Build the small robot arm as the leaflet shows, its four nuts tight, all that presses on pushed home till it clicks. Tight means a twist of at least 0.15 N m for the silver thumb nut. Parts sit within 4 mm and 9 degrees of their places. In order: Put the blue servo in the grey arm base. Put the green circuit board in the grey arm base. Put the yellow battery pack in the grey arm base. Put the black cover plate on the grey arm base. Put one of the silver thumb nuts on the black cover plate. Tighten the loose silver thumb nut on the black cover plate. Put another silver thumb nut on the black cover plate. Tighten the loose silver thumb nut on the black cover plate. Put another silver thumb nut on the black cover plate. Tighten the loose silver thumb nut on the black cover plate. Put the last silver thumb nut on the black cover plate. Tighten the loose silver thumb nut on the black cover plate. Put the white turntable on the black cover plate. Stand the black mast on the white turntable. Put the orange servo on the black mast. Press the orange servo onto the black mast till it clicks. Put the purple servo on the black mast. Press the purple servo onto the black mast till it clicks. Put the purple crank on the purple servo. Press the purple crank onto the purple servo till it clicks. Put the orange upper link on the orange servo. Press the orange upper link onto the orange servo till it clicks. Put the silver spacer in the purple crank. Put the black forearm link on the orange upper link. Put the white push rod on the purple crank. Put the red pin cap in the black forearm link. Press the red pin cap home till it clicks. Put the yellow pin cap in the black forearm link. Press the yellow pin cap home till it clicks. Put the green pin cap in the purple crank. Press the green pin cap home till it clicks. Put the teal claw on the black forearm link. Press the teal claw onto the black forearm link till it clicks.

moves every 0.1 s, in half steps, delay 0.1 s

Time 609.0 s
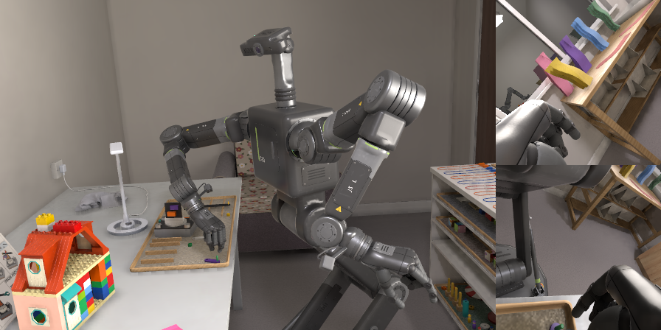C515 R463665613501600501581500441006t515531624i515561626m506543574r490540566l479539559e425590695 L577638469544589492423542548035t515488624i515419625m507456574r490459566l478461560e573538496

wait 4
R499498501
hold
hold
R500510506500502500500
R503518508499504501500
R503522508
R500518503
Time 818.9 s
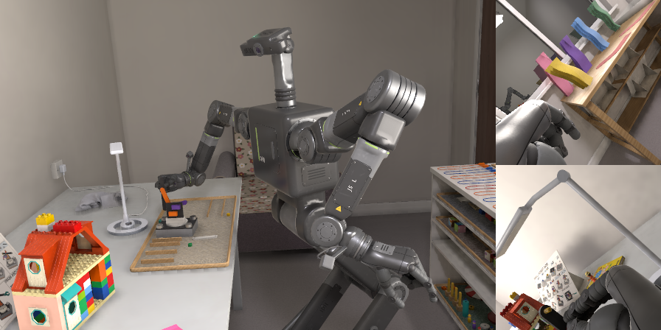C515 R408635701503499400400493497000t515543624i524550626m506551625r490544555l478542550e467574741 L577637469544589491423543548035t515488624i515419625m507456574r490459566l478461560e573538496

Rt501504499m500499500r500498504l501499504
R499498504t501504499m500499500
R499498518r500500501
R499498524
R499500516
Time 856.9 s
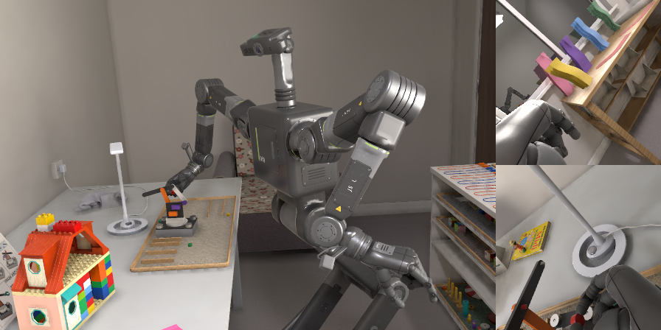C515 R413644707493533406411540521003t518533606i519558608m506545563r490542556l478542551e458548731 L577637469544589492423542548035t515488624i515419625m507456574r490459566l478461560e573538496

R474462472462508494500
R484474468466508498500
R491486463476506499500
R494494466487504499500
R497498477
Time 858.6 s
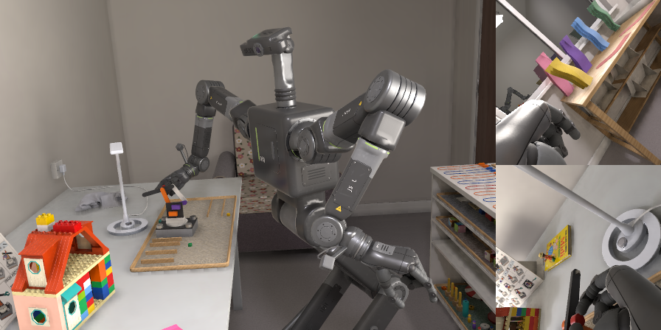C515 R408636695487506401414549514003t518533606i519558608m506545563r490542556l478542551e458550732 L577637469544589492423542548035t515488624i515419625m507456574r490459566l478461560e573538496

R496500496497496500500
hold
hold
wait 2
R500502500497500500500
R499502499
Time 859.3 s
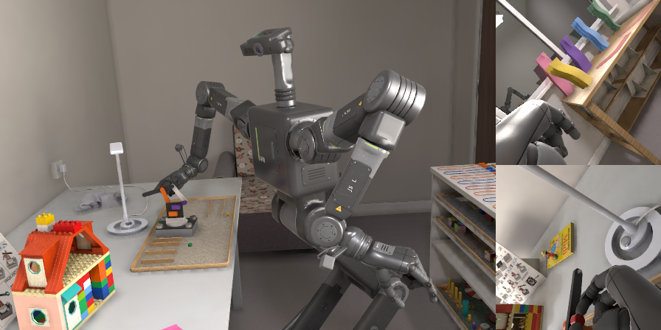C515 R408636695490505401413549511003t518533606i519558608m506545563r490542556l478542551e458552733 L577637469544589492423542548035t515488624i515419625m507456574r490459566l478461560e573538496

R498500496
hold
R498498496t499504499i501493496r500501500
R497500494
R498500493
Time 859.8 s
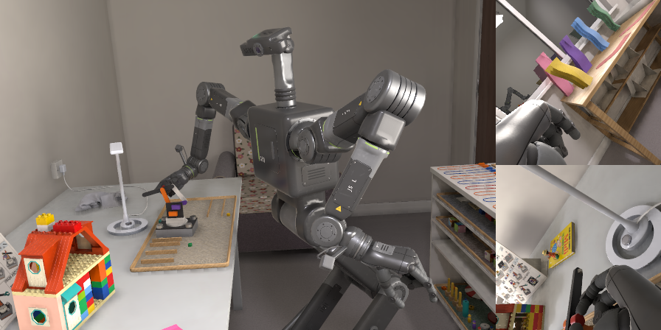C515 R408636694490503401413549511003t518533606i518558608m506545563r490542556l478542551e458552733 L577637469544589491423542548035t515488624i515419625m507456574r490459566l478461560e573538496

hold
hold
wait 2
R497498500499500499500
hold
R497500500500498500500
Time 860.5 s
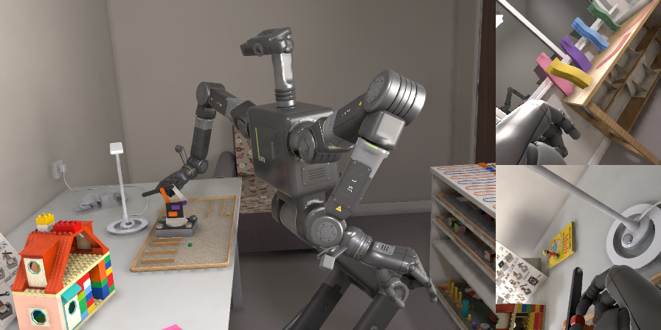C515 R408636694490503401413549511004t517533607i518558608m506545563r490543556l478542550e458552733 L577637469544589491423542548035t515488624i515419625m507456574r490459566l478461560e573538496

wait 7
R499500499
hold
hold
hold
hold
R497498500
hold
R499498499
hold
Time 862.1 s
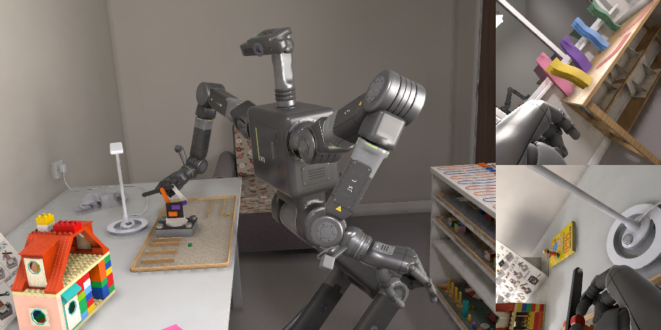C515 R408636694490503401413549510004t517533607i518558608m506545563r490543556l478542550e458553733 L577637469544589491423542548035t515488624i515419625m507456574r490459566l478461560e573538496

R501498499
hold
R499500499
hold
R499502499
hold
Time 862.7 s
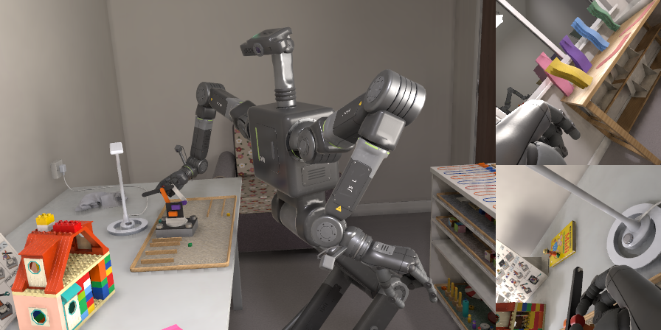C515 R408636694490503401413549510004t517533607i518558608m506545563r490543556l478542550e458553733 L577637469544589492423542548035t515488624i515419625m507456574r490459566l478461560e573538496

R497502500
R496500499
R496498499
Rt501505498
R497496500
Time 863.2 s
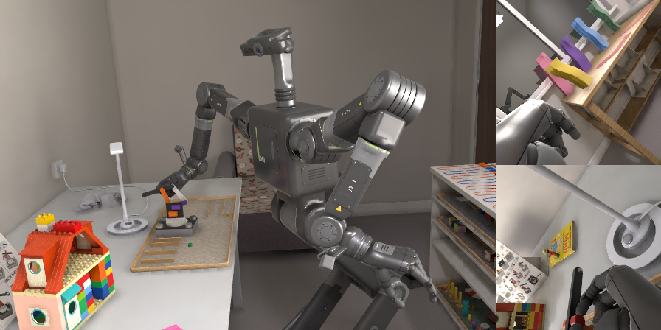C515 R408636694490503401413549510004t517533607i518558608m506545563r490543556l478542550e458553733 L577637469544589491423542548035t515488624i515419625m507456574r490459566l478461560e573538496

hold
R500498500
hold
R501500499
hold
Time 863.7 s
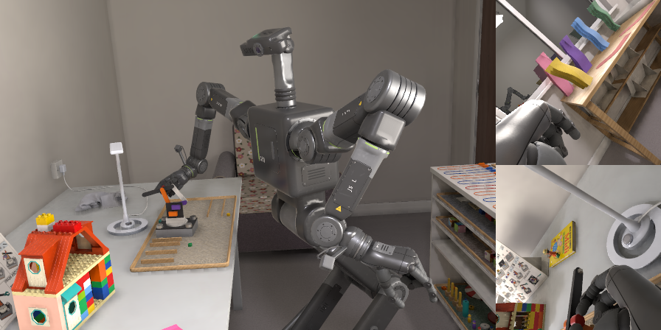C515 R408636694490503401413549510004t517533607i518558608m506545563r490543556l478542550e458552733 L577637469544589491423542548035t515488624i515419625m507456574r490459566l478461560e573538496

R499500499
hold
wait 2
R497500500497498500500
R497500503
R497500506497496500500
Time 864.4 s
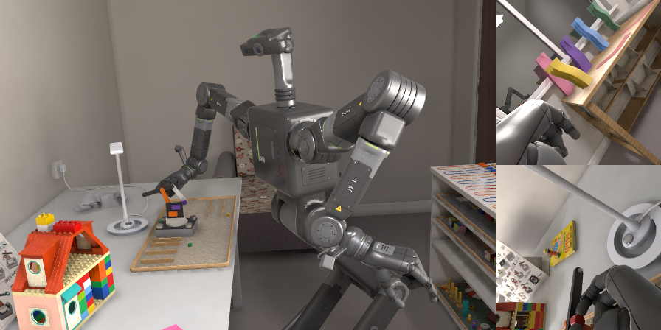C515 R408636694491502400413549509004t518533607i518558608m506545563r490543556l478542550e458553734 L577637469544589492423542548035t515488624i515419625m507456574r490459566l478461560e573538496

R499500507
R499502504499496501500
R499502501500498500500
R499500499
hold
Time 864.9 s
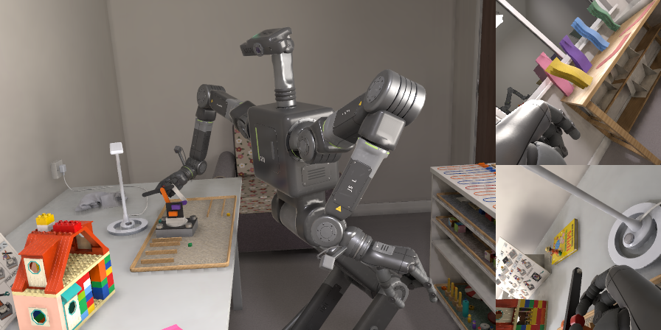C515 R408636695494501400413548506004t518533607i518558608m506545563r490543556l478542550e459555734 L577637469544589491423542548035t515488624i515419625m507456574r490459566l478461560e573538496

hold
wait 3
R498500496
hold
R497498494
R497498494
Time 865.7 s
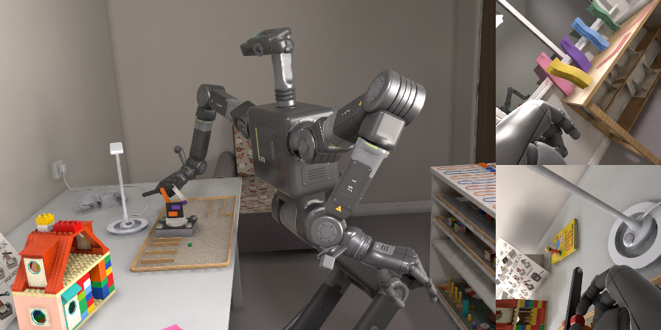C515 R408636695493501400413549506004t518533607i518558608m506545563r490543556l478542550e459555734 L577637469544589491423542548035t515488624i515419625m507456574r490459566l478461560e573538496

R498498493
R500500494
R498500496
hold
hold
hold
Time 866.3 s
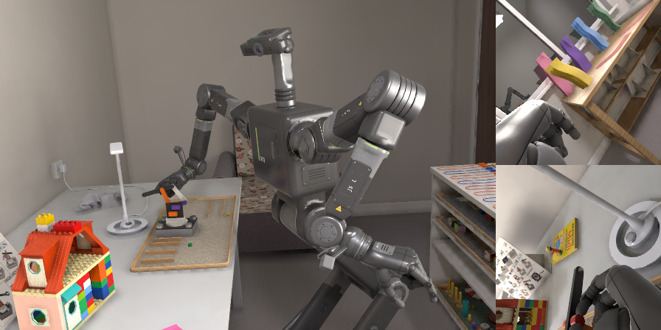C515 R408636694493501400413549506004t518533607i518558608m506545563r490543556l478542550e459554734 L577637469544589491423542548035t515488624i515419625m507456574r490459566l478461560e573538496

R500498497
R498498496
R498498496
R500498494
hold
hold
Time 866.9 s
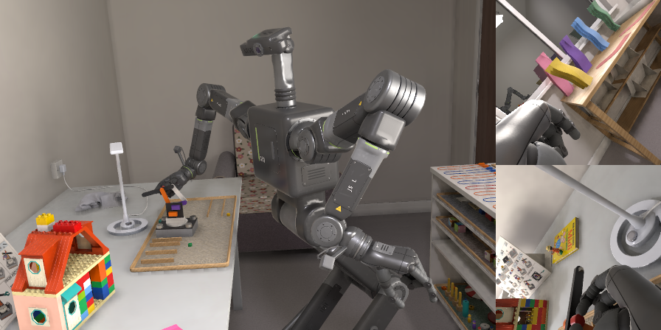C515 R408636693493501400413549506004t518533607i518558608m506545563r490543556l478542550e458554734 L577637469544589491423542548035t515488624i515419625m507456574r490459566l478461560e573538496

hold
R497500497503500500500
R496500499508498500500
R496500499508498500500
R497500497t500505497i501494497
R498500496
R498500496
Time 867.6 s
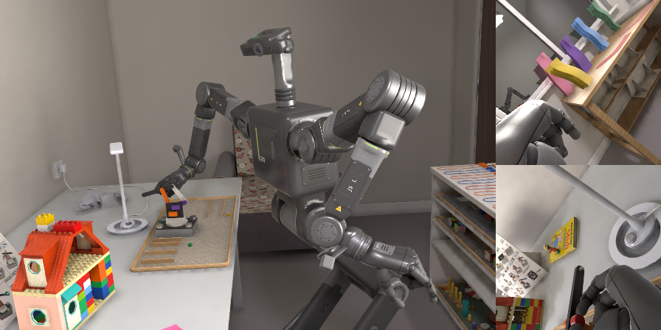C515 R408636693494505400413548508004t518533607i518558608m506545563r490543556l478542550e458552733 L577637469544589491423542548035t515488624i515419625m507456574r490459566l478461560e573538496

R498500496
R498500496501500499500
R498498496
hold
hold
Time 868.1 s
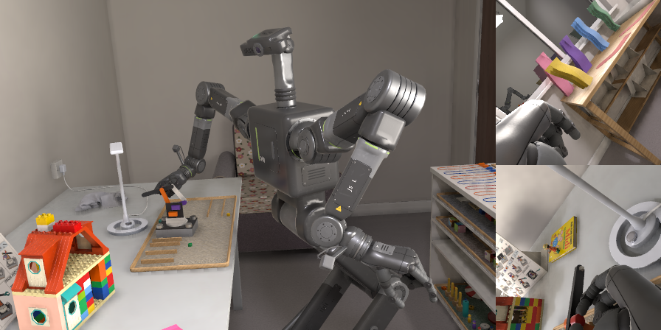C515 R408636692494506400413549508003t518533607i518558608m506545563r490543556l478542550e458552733 L577637469544589491423542548035t515488624i515419625m507456574r490459566l478461560e573538496

hold
R497500497499500501500
R498502496497500500500
R498502496497500500500
hold
hold
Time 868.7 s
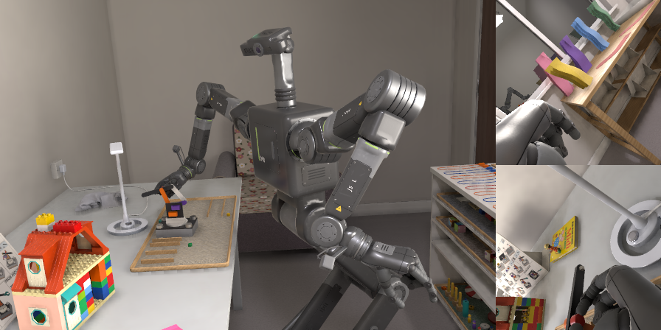C515 R408636691494504400413548507003t518533607i518558608m506545563r490543556l478542550e458553733 L577637469544589491423542548035t515488624i515419625m507456574r490459566l478461560e573538496

R499500501t501512494i503488493m500500502r500500501l501500502
R499500504t502521487i504481486l501499502
R499500507t503527482i503476480m500500501
R499498507t504521487i498478482l500500499
Rt502508497i501492496l500501499
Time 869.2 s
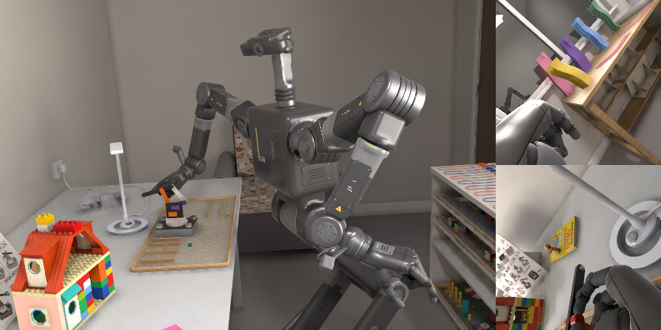C515 R408637692494504400413548507003t516534606i521558608m506545564r490543557l479541552e458553733 L577637469544589492423542548035t515488624i515419625m507456574r490459566l478461560e573538496

Rt500499500i503499500
Rt500498500i502501500
Rt500497500i501502500
Rt500497499i501503499
Rt500494501i500507500m500499503r500500502l500499501
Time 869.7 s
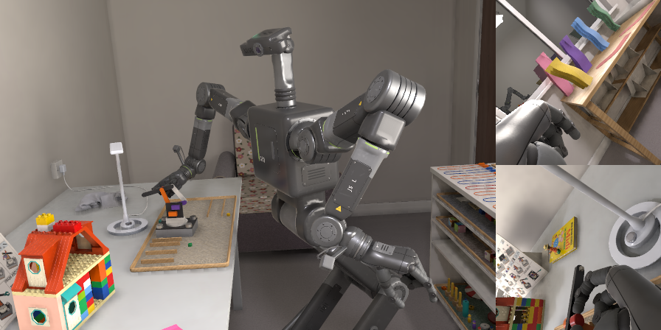C515 R408636693494504400413549507005t516531607i523559609m506545564r490543557l478542551e458553733 L577637469544589492423542548035t515488624i515419625m507456574r490459566l478461560e573538496

Rt500496500i497507500m500499505r500498503l501498505
Rt501498500i496505500m500499507r500499503l500499503
Rm500500506r500497504l501498504
Rt501501500i497500500m500500504r500498504l501498503
Rm500500502
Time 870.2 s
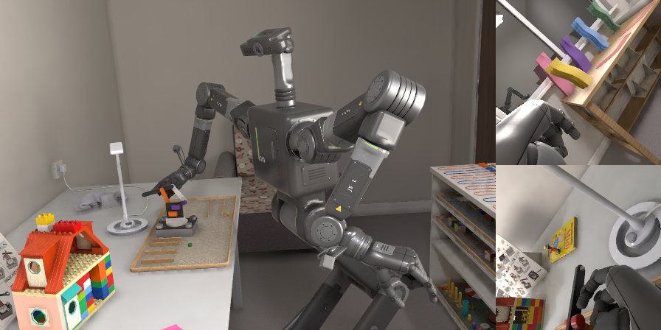C515 R408636693494504400413548507013t517527607i520567608m506544571r490541561l478540555e458553733 L577637469544589491423542548035t515488624i515419625m507456574r490459566l478461560e573538496

Rm500500501r500500502l500500502
Rm500500501r500500502
hold
Rr500501501l500501501
R500500506r500501501
R500500517
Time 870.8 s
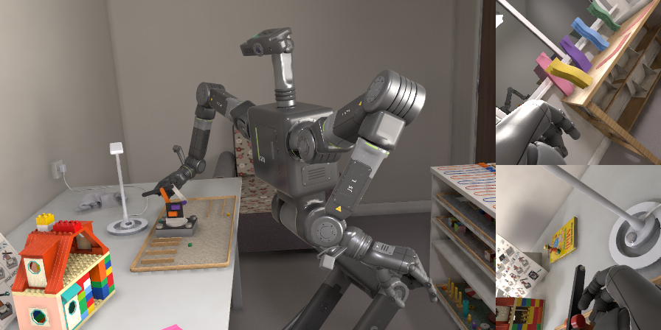C515 R408636693494504400413548507012t517528607i518566608m506544574r490540566l478539559e458553733 L577637469544589491423542548035t515488624i515419625m507456574r490459566l478461560e573538496

R499500527
R499500530
R501498531
R501498534
R499500527
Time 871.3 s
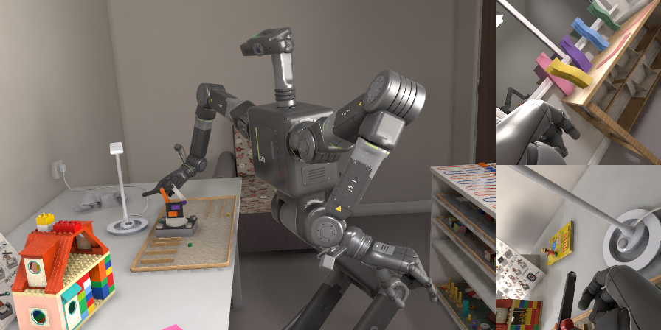C515 R408636700494504400413548507012t517528607i518566608m506544574r490540566l478539559e458554734 L577637469544589491423542548035t515488624i515419625m507456574r490459566l478461560e573538496

R499500513
hold
hold
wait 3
Rt500497504i498504505
Rt500487513i497516514
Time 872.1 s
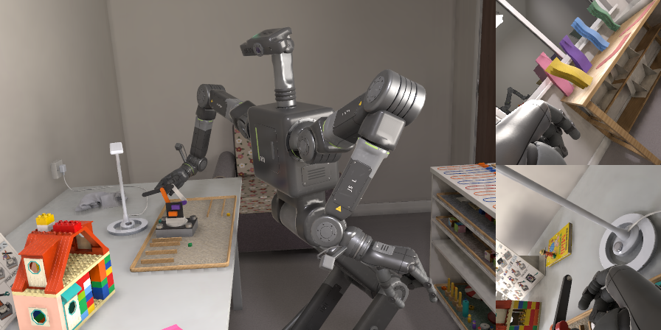C515 R408636703494504400413549507012t517528607i518566608m506544574r490540566l478539559e459554734 L577637469544589491423542548035t515488624i515419625m507456574r490459566l478461560e573538496

Rt500474517i497530516
Rt499467511i499532508
Rt499474503
Rt498486499i501508498
hold
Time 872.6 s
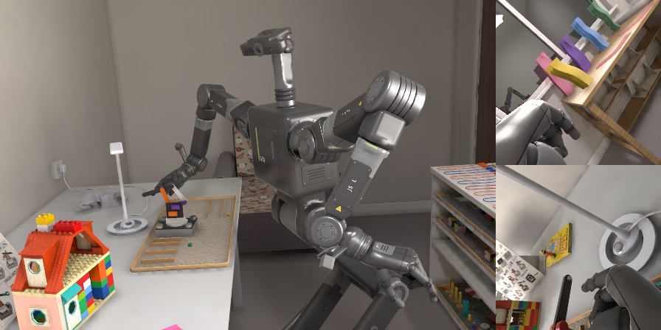C515 R408636703494504400413548507068t517490624i515604624m506544574r490540566l478539559e459554734 L577637469544589491423542548035t515488624i515419625m507456574r490459566l478461560e573538496

hold
hold
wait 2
R497496497502492510500t500504501i500489502
R496492499506484520500t500510501i500483502
R494486500508480527500t500514501i500484501
